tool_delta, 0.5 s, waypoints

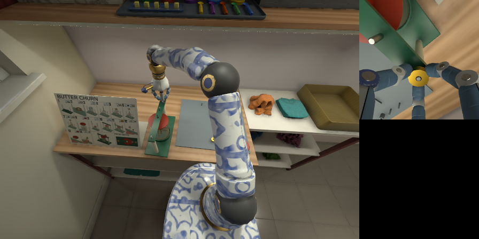R -97 545 531, -1 100 0, -20 0 98, 21, tips 0 -19 146, 16 8 146, -17 9 146. Base. Camera 737, 0 81 58, 100 0 0

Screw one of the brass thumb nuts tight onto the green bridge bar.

R499500498499500611486t500511496i486496493m514491493
